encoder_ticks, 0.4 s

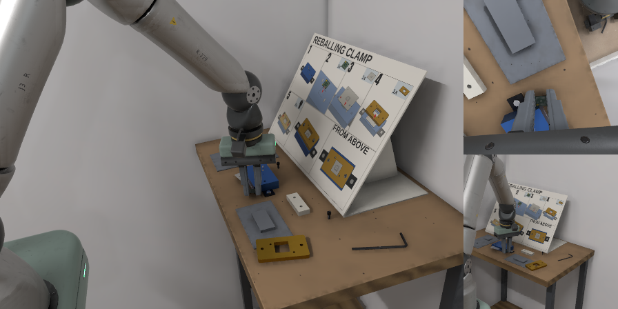R joints -23 32 -1 107 1 41 -48, 502 189 23, 0 0 -100, -94 35 0, 14. Torso joints 488. Camera 332 -482 482, 17 86 -47, 96 -25 -11
1784,2410,2034,3264,2061,2515,1498,14,488

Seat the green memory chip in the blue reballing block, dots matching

1786,2409,2034,3267,2061,2515,1497,9,488
